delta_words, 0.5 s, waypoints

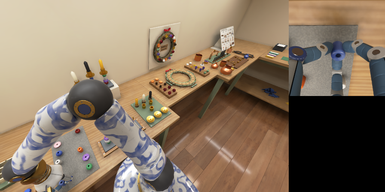R -371 636 97, -1 100 0, -99 -1 -12, 17, tips 0 -15 146, 15 10 146, -14 9 145. Base. Camera 683, 0 69 72, 100 0 0

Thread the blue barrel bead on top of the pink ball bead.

R right 65 up 49 away 71 tipaway 0 open 3t500527482i466478470m533481473 B500500500
